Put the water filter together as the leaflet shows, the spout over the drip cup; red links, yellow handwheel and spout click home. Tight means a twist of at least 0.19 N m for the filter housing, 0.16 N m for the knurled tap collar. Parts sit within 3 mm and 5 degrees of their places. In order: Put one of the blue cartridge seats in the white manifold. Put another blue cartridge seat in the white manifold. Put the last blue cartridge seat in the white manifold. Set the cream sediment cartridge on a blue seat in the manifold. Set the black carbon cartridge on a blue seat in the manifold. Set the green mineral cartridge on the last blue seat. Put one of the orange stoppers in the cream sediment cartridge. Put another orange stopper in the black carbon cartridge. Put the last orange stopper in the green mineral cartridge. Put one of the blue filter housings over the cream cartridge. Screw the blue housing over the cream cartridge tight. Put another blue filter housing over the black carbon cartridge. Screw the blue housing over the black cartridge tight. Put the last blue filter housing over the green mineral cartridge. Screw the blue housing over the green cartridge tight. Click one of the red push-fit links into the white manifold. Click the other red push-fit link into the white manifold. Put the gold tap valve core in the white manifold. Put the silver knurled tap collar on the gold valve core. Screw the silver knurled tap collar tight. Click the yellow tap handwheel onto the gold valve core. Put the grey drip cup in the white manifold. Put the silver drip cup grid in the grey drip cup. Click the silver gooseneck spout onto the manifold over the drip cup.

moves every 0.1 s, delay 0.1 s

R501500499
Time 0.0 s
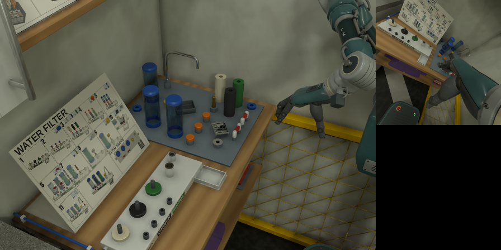C540 R571668451500600499415500553096t515488623i521606624m504606625r487607622l472604602e604609520

B502503503
B508510511
B515520523
B522531535
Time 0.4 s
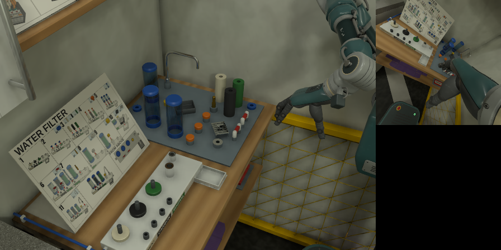C540 R569667449499600499414500552096t515488623i521606624m504606625r487607622l472604602e601609519

B528540545
B533547552
B536552557
B538555560
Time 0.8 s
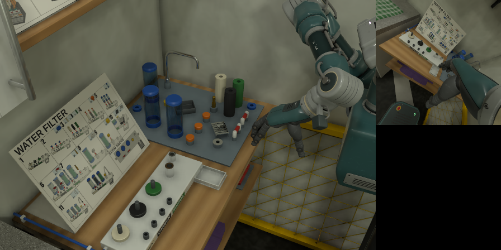C540 R547668426500600499407500538096t515488623i521606624m504606625r487607622l472604602e568609499

B538555560
B536553559
B533549554
B529542548
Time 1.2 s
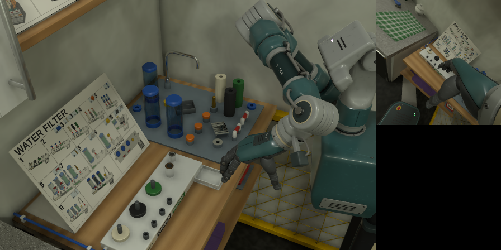C540 R529668397500600499402500521096t515488623i521606624m504606625r487607622l472604602e537609473

B524534539
B518525529
B511515517
hold
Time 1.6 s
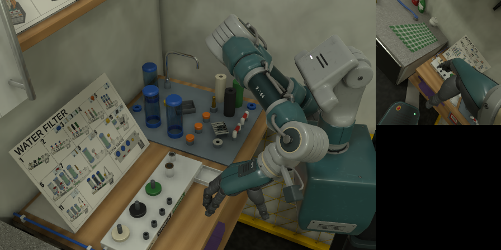C540 R522668380500600500401500512096t515488623i521606624m504606625r487607622l472604602e523609457

hold
hold
hold
hold
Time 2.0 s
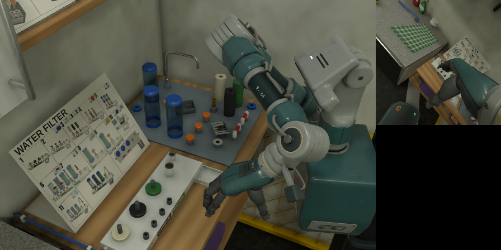C540 R523667381500600499401500512096t515488623i521606624m504606625r487607622l472604602e523609457

hold
hold
hold
hold
Rm500497500
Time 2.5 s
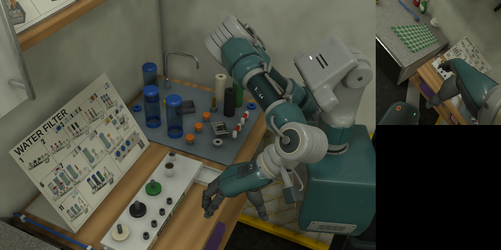C540 R522668381500600499401500512096t515488623i521606624m504606625r487607622l472604602e523609457

Ri498500500m500480498r500487501l500497502
Ri496500500m500453483r500460494l502476507
Ri495500500m502445459r502440468l506444494
Rm503462455r503451451l507440465
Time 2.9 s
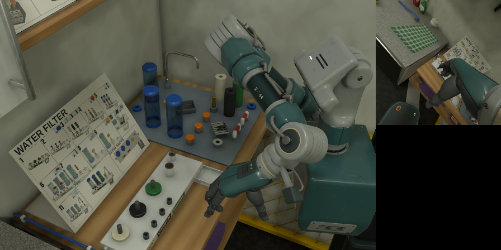C540 R522668381500600499401500512079t515488623i517606624m504558606r487563613l474574609e523609457

Ri498500500m502486469r503477455l504464454
Rl501493468
Rm500500496r500500492l500501486
Rt500501500i500499500r500500497
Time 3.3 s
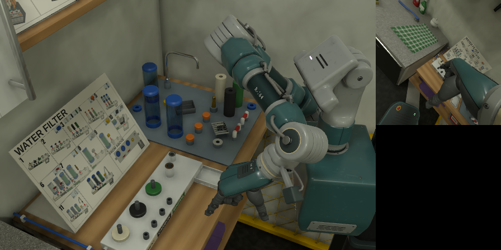C540 R522667381500600499401500512072t515488623i515605624m506544575r490540568l478539563e523609457

R499494503t500506501i500493501e505495505
R497485507500501500500t500511501i500488501e514488512
R491487521500504500500t500515501i500485501e512490524
R483498536500507500500t500513500i500486500e503500536
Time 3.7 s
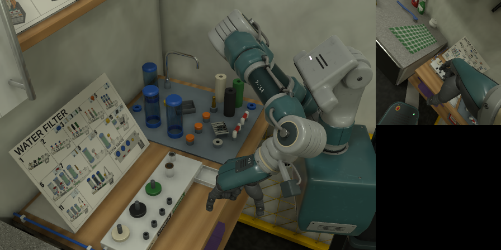C540 R520663385500600499401500514054t515499624i515592625m506544575r490540566l479539560e527606462

R476507548500509500500t500511500i500494500
R474509551500510500500i500496500
R475508550500510501500t500507500i500494500m500500499l500501499
R476508548501510501500t499500500i500499500m500499500
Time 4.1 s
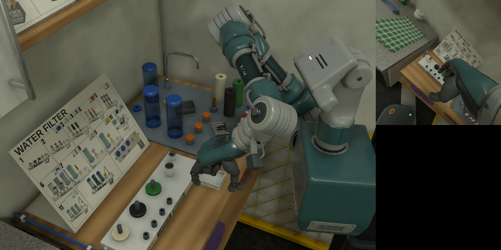C540 R509667406500600499404500528038t515510624i516583625m506544574r490540566l478539560e526610481

R476508548501509500500t499500500i499500500
R476508549501509500500t500499500
R477509550501510501500e510516542
R478509550501510501500m500501500e513516540
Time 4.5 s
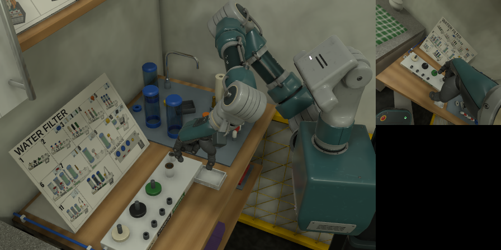C540 R498670427500600499409500541038t515510624i515583625m506543575r490540566l478539559e528617500

R480509550501510501500
R482509551500511500500
R485509552500511500500
R487509553501511501500
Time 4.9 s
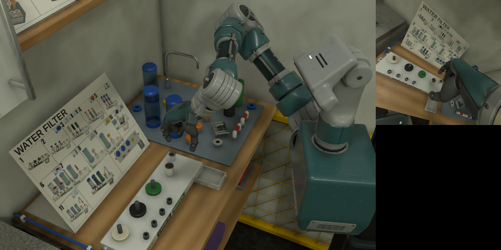C540 R491674446500600499415500553038t515510624i515583625m506544575r490540566l478539559e532624512

R490509553501511501500e524520531
R493510553501512501500
R497510554501512501500
R501511554501512500500
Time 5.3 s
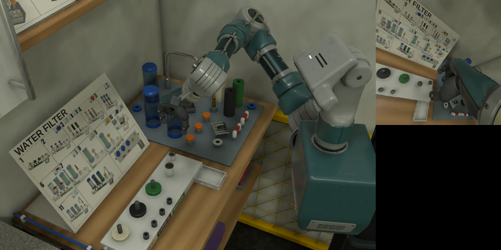C540 R486678470499600500425499566038t515510624i515583625m506544575r490540566l478539559e542633526

R506510554501512500500
R511510553501512501500e535525523
R516510552501512501500e538524520
R520510550501512500500
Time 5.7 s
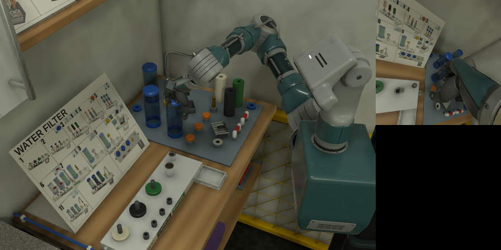C540 R490684496498600500439499580038t515510624i515583625m506544575r490540566l478539559e559646539

R525510548501512500500
R530510546501512500500
R534509543501511500500
R537509540501510500500
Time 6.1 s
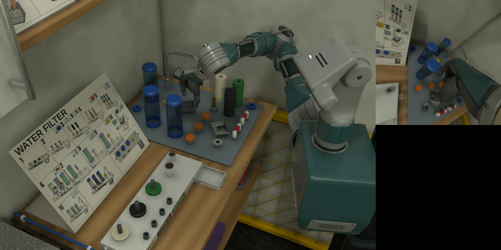C540 R502688517499600501454498589038t515510624i515583625m506544575r490540566l478539559e576660545

R534507532501509500500
R528505522501507500500
R522504516501505500500
R520503515501504500500e524516498
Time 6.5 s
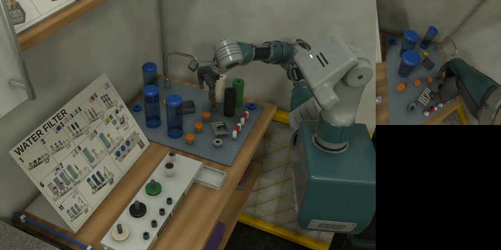C540 R514691528498600502463498593038t515510624i515583625m506544575r490540566l478539559e590671545

R526504520500506500500e532515495
R536506527500508500500e542519490
R543508532501509500500e551519485
R545508534501509500500e555511480
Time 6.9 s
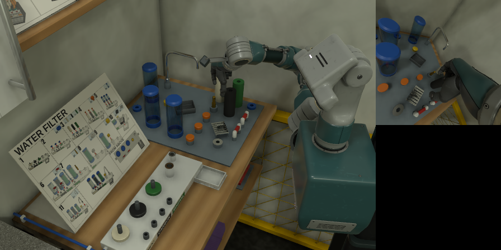C540 R525693537499600502472498596038t515510624i515583625m506544575r490540566l478539559e601676543

R545509533500509500500e556503476
R545509534500510500500e557494472
R543510534501510500500e551488470
R542514533501509500500e544491469
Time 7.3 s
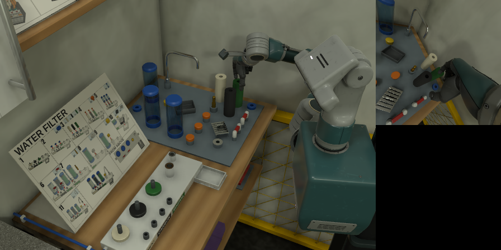C540 R546697555499600502487497599038t515510624i515583625m506544575r490540566l478539559e629676531

R537524528501508500500
R529535522501507500500
R518541514
R508539506500502500500
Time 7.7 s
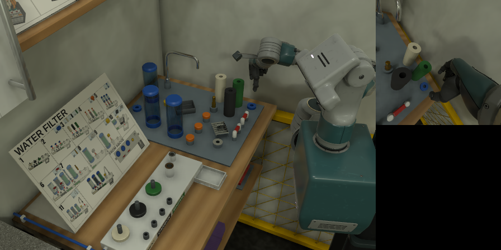C540 R559711565500600503496497600038t515510624i515583625m506544575r490540566l478539559e641676521

R502531501e504506495
R500521499
R499511499
R499504499
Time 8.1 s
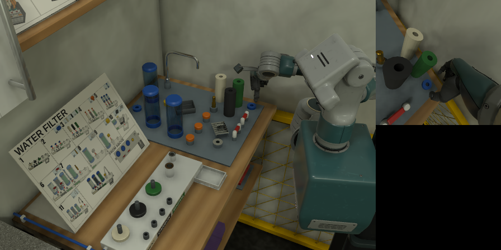C540 R560721565500600503497497600038t515510624i515583625m506544575r490540566l478539559e643678520

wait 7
R499499499
hold
hold
hold
R498510498t500505500i501495500
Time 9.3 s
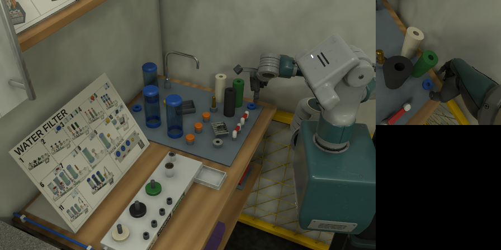C540 R560721565500600503497497600038t515510624i515583625m506544575r490540566l478539559e643678520

R497520498
R497525499i500495500
R498523499t500504500i500495500m500500499
R499519499t501515498i501484498m500500497r500500498l501500498
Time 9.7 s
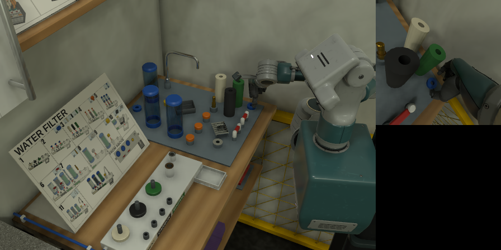C540 R559730565500600503497497600030t515516624i515577625m506544574r490540566l478539559e642678520

R500513499t500501500i500498500m500499500r500501500l501500500
R500507499i500505500
Rt499493501i499509501m500500502r500500501
hold
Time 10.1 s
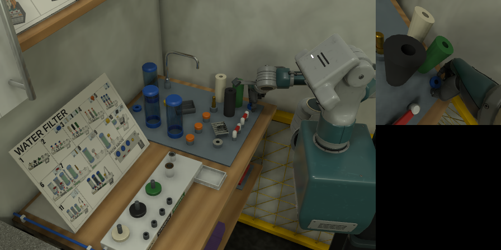C540 R559734565500600503497497600026t515518624i515576625m506543574r490540566l479539559e642678520

Ri500501500
Rt500503500i500497500
Rt500505500i500495500
Ri500495500
Rt500505500i500495500
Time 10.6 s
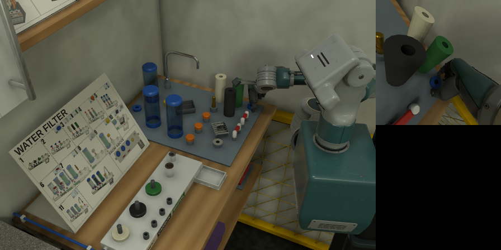C540 R559734565500600503497497600024t515520624i515574625m506544575r490540566l479539559e642678520

Rt500505500i500495500
Ri500495500
Rt500506500i500497500
Rt500506499i500495499m500500499r500500499
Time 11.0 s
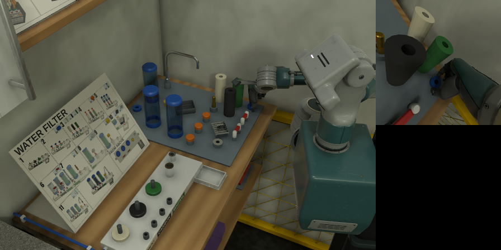C540 R559734565500600503497497600020t515522625i515570626m506544575r490540566l479539559e642678520

Rt500512497i501490497m500500497r500500497l500500498
Rt501516496i502486496
Rm500500497r500500497l500500497
Rt501516496i502487497m500500497r500500497
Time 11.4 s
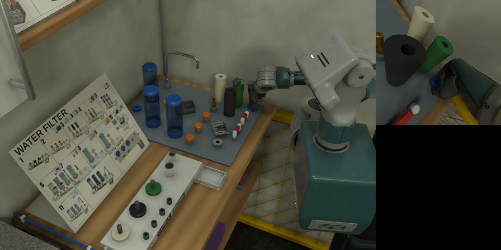C540 R559734565500600503497497600018t515523624i515568625m506544572r490540564l479540557e642678520

Rm500500497r500500497l501500498
Rm500500497r500500497l501501498
hold
Rt501514497i502486497m500500497r500500497l500500498
hold
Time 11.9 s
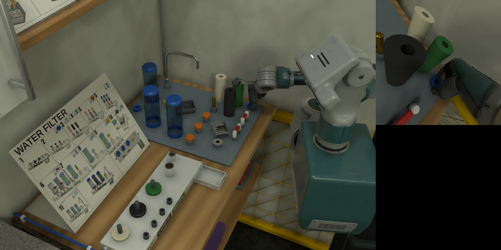C540 R559734565500600503497497600017t515524624i515569625m507544568r491540560l479540554e642678520

Rm500500497r499501498l500500498
hold
hold
R499488499i501486496m500501498r500501499l500501499e499502500
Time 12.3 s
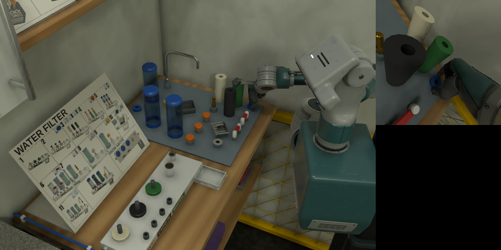C540 R559734565500600503497497600017t515524624i516569626m507544564r490541557l479540552e642678520

R499474500e499501500
R499459500e501499500
R500450499r500502499e498497502
R498445498e495496506
